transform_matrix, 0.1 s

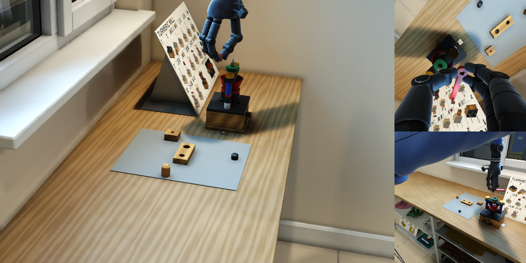R 791 -234 237, 6 2 -100, 59 81 5, 11, tips 0 -17 176, 15 18 178, -15 17 178. Base. Camera 261 1483 814, 29 -86 -42, -94 -35 6
matrix: -0.805 0.590 0.060 0.791 0.592 0.806 0.018 -0.234 -0.038 0.050 -0.998 0.237; gripper: 0.011; thumb: 0.000 -0.017 0.176; index: 0.015 0.018 0.178; middle: -0.015 0.017 0.178
base: 0.000 0.000 0.000

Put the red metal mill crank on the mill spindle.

matrix: -0.696 0.715 0.062 0.781 0.717 0.697 0.009 -0.248 -0.036 0.050 -0.998 0.243; gripper: 0.000; thumb: 0.000 -0.002 0.171; index: 0.015 0.005 0.173; middle: -0.015 0.005 0.174
